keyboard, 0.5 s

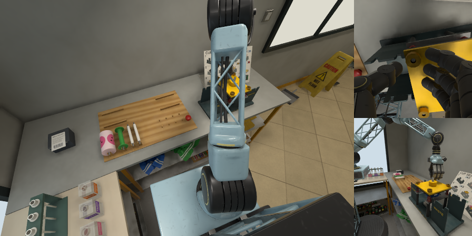R 298 651 851, 0 100 -1, 98 0 19, 36, tips 0 -31 176, 30 29 178, 0 29 178, -30 28 178. Base. Head -19 53. Camera 889, 0 80 60, 100 0 0

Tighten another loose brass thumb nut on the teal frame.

> f10 x6 thumb 0 4 0 index 0 -4 0 middle 0 -4 0 ring 0 -3 0
